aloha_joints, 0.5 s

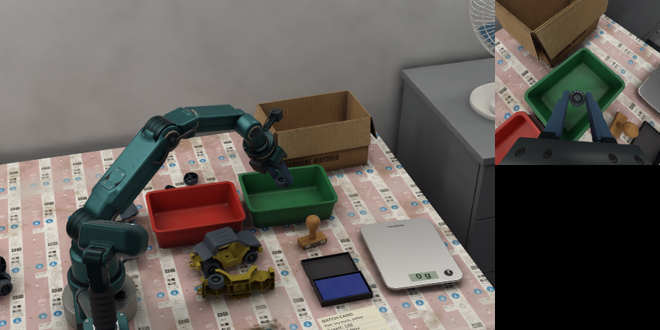R joints -28 48 60 10 40 163, 446 219 102, 42 35 -84, 63 -78 0, 31. Camera -8 -1283 1167, 20 81 -55, 97 -25 -1
[-0.487, 0.831, 1.056, 0.169, 0.692, 2.849, 0.39]

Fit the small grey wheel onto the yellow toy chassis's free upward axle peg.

[-0.372, 0.489, 1.511, 0.187, 0.582, 2.818, 0.01]
